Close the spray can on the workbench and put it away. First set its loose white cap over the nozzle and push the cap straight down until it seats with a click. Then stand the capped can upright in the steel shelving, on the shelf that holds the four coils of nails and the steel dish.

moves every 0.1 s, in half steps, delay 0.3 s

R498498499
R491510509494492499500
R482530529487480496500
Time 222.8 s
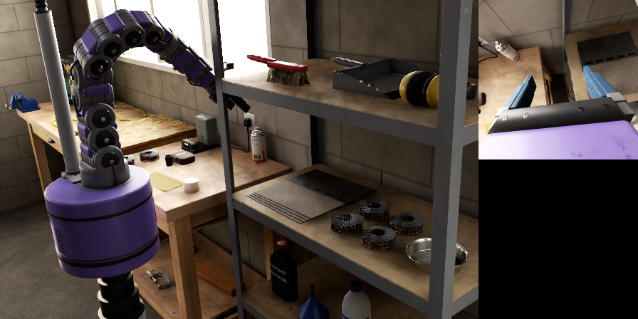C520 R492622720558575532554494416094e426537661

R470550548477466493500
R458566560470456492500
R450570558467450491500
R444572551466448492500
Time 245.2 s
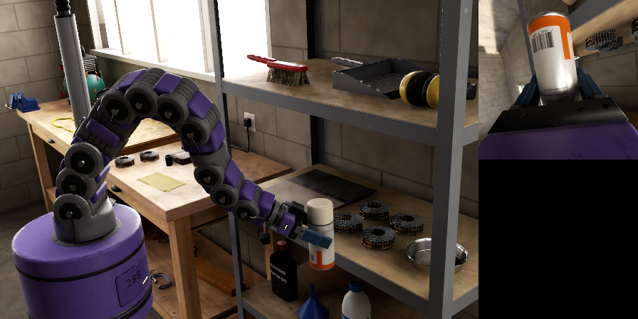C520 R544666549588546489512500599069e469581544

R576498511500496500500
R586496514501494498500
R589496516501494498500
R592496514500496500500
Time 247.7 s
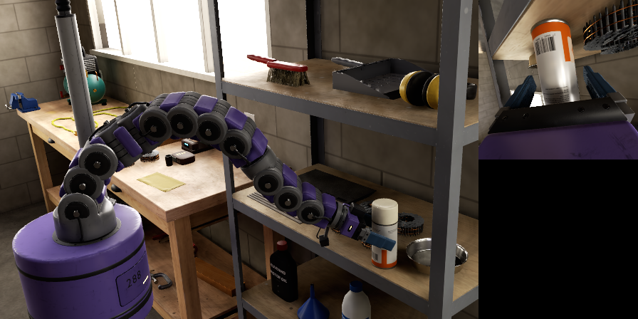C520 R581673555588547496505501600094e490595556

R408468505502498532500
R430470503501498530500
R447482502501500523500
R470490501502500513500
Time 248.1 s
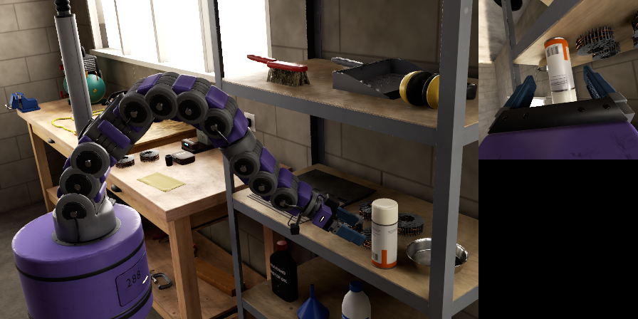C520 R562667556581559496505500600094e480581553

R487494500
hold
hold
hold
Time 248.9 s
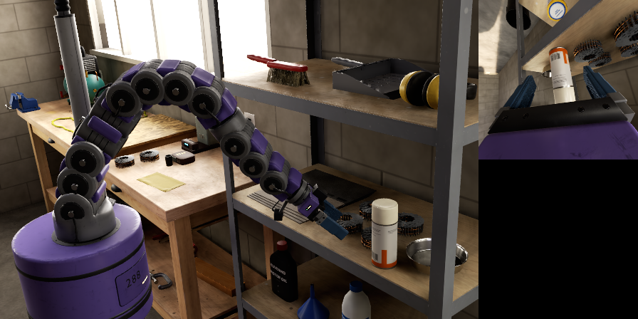C520 R553664556572569497504500600094e474569556

hold
hold
hold
hold
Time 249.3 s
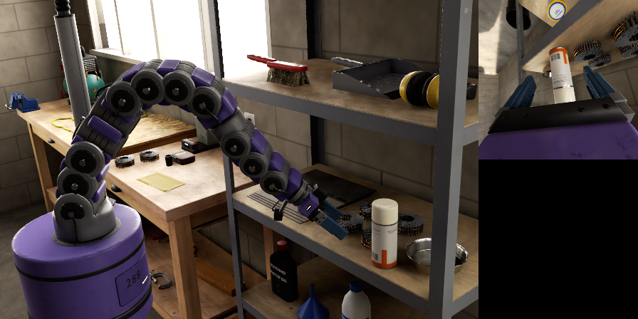C520 R553664557572569497504500600094e474569556

done
